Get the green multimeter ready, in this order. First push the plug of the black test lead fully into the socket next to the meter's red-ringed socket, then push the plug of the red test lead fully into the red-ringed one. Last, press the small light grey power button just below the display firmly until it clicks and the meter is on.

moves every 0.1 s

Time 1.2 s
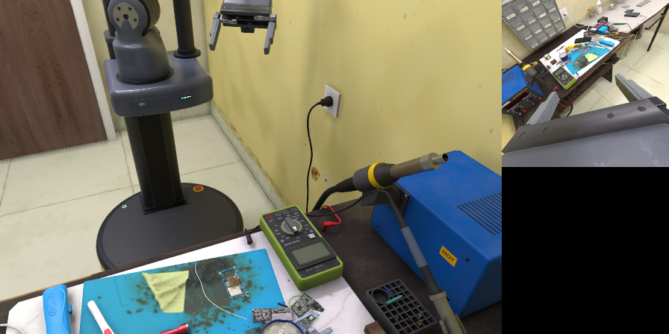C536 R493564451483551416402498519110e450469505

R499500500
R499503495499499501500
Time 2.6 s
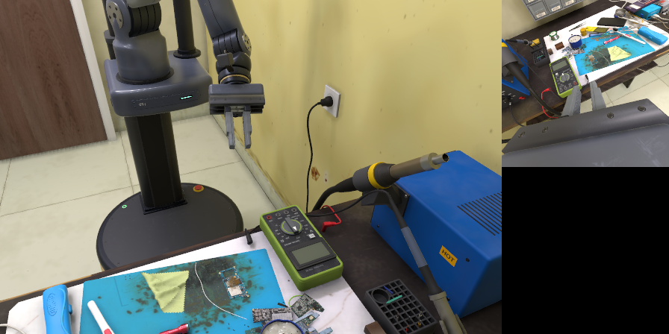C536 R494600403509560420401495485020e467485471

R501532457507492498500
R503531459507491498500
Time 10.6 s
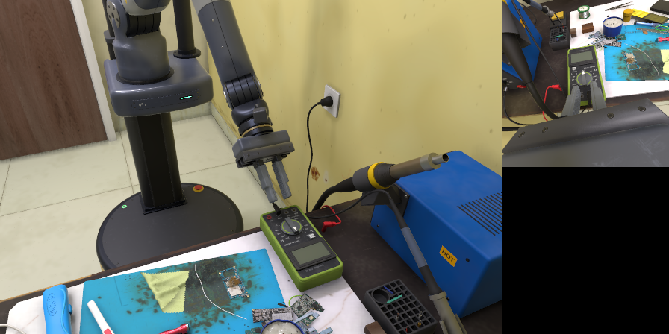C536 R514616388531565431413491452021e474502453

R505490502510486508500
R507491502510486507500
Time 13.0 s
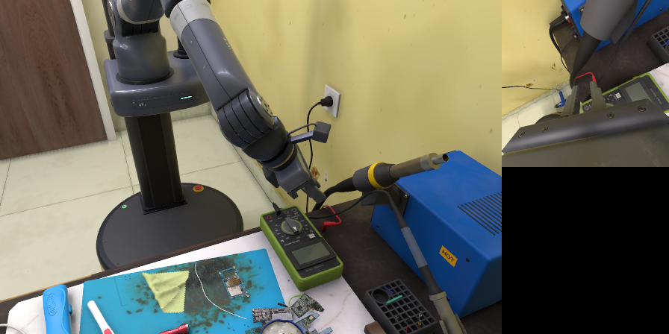C536 R532613388558579521519512403021e464517435

R502503501500500499500
R505508501
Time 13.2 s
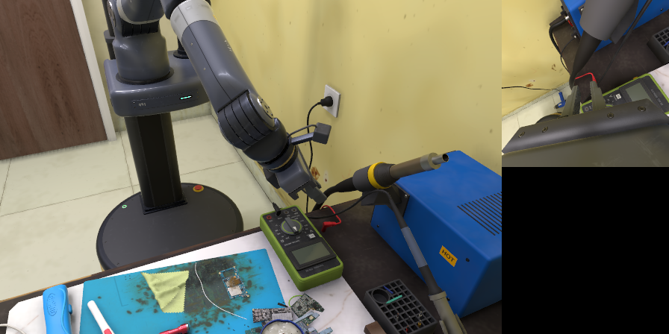C536 R533614388558579521519512403021e465518435

R508512502500500499500
R510514502501500498500
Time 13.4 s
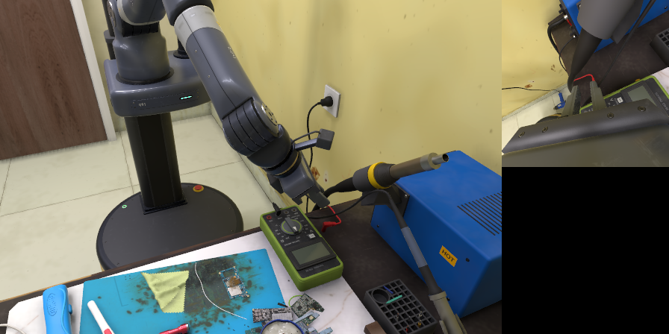C536 R535617388559578521519512403021e466520435

R511518502501500498500
R511520502501500498500
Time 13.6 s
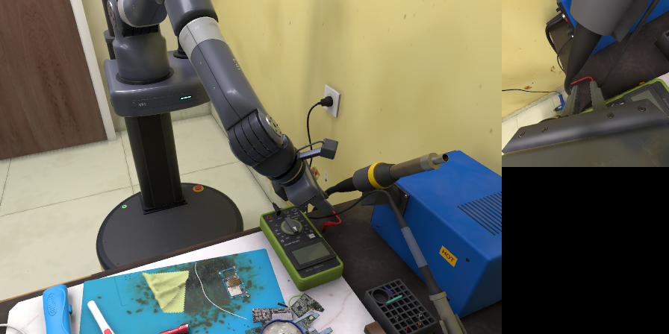C536 R538622389560577522520513403021e467525434

R508519501
R503518498
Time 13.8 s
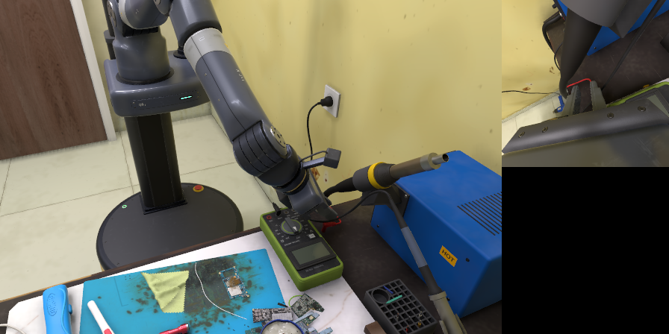C536 R539626389560577522520513403021e469529433

R500516497
R499513497
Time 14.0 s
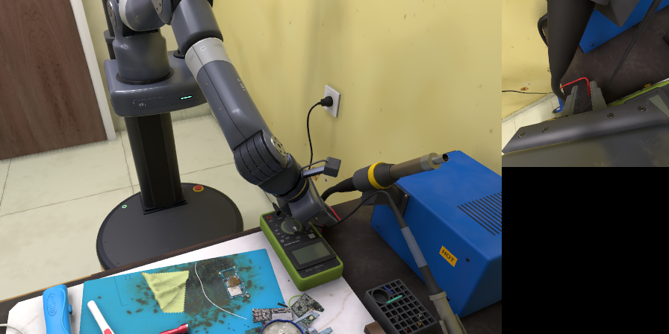C536 R540630388560577522520513403021e469532432

R499509498
R499506498
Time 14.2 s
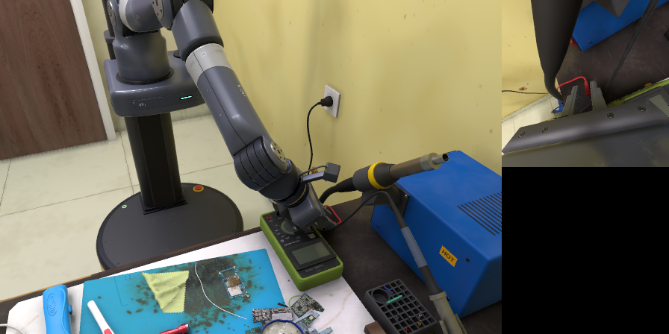C536 R540632387560577522520513403021e469535431

hold
hold
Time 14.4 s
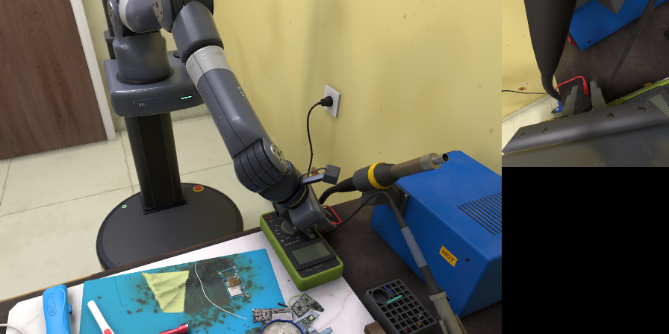C536 R540632387560577522520513403021e469535431

R499499501
hold
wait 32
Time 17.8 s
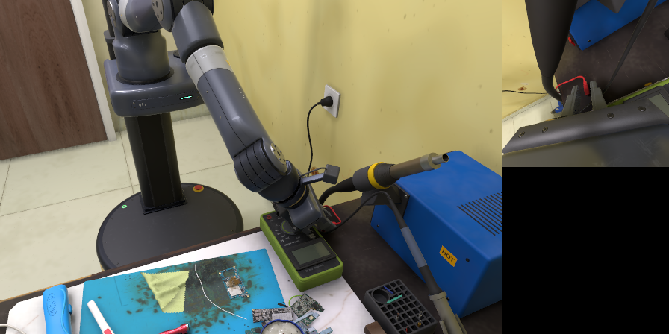C536 R539632387560577522519513403021e469535431

hold
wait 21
R499499500500500499479
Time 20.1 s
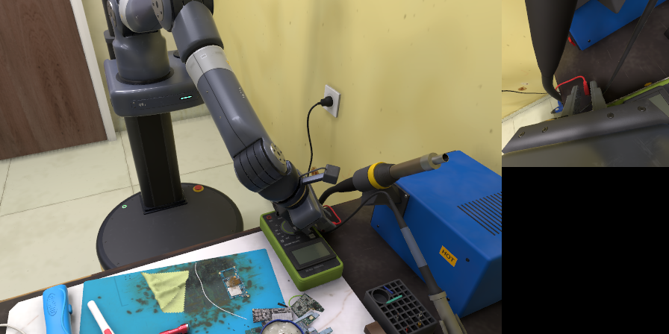C536 R540632387561576522520513403021e469535431

hold
hold
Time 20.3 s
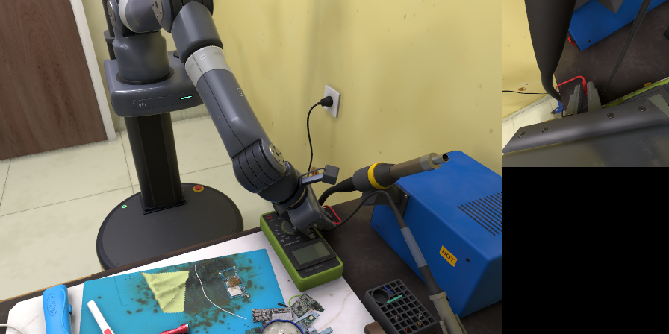C536 R539632387561576522520513403009e469535431

R499499501
hold
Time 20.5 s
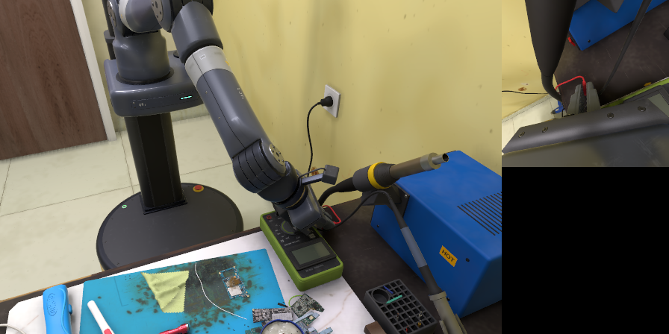C536 R539632387561576522520513403008e469535431

R499495502
R499490503
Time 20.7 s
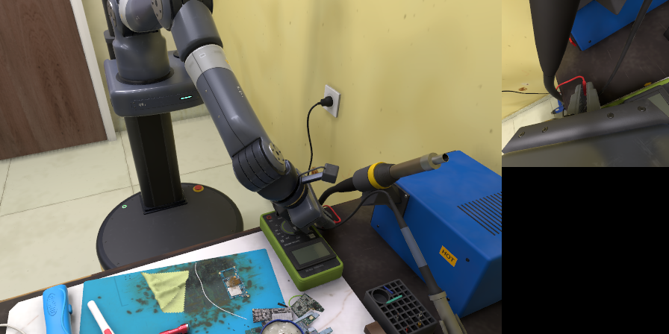C536 R539631387561576522520513403008e469535431

R499483504
R499478505
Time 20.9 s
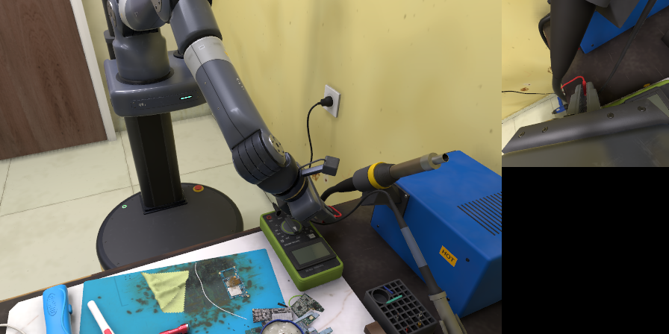C536 R539627388561576522519513403008e469532432

R494473504498502499500
R487471501494504496500
